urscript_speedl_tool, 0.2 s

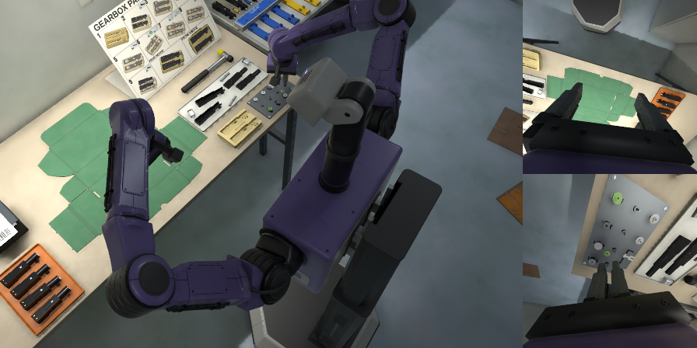R 67 1197 1071, 3 98 19, -99 1 12, 12. L -261 950 560, 0 100 0, -57 0 -82, 94. Base. Camera 1260, 0 86 50, 100 0 0

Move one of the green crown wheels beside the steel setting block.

speedl(in_tool([-0.002, -0.011, 0.037, 0.16, -0.12, 0.66]), a=5) # right
rq_move(223) # right
speedl(in_tool([0.000, 0.000, 0.000, 0.00, 0.00, 0.00]), a=5) # left
rq_move(0) # left
set_base([0.000, 0.000, 0.00])
